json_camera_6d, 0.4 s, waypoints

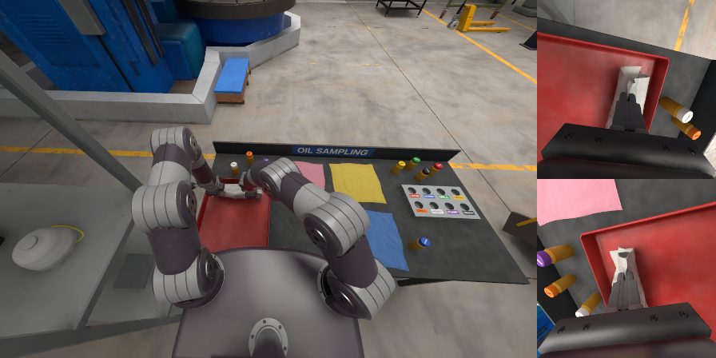R -75 65 910, 2 26 97, -5 97 -25, 2. L -257 57 918, -6 26 96, 8 -96 26, 2. Base. Camera 879, 0 -57 -82
{"right": {"position": [-0.075, 0.065, 0.910], "rotation": [0.999, 0.045, -0.028, -0.050, 0.966, -0.255], "gripper": 0.002}, "left": {"position": [-0.257, 0.057, 0.918], "rotation": [-0.995, -0.094, -0.037, 0.081, -0.961, 0.264], "gripper": 0.002}, "base": [0.000, 0.000, 0.000]}

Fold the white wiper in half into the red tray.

{"right": {"position": [-0.076, 0.096, 0.915], "rotation": [0.999, 0.046, -0.028, -0.051, 0.966, -0.254], "gripper": 0.000}, "left": {"position": [-0.259, 0.090, 0.923], "rotation": [-0.995, -0.095, -0.039, 0.082, -0.962, 0.262], "gripper": 0.001}, "base": [0.000, 0.000, 0.000]}
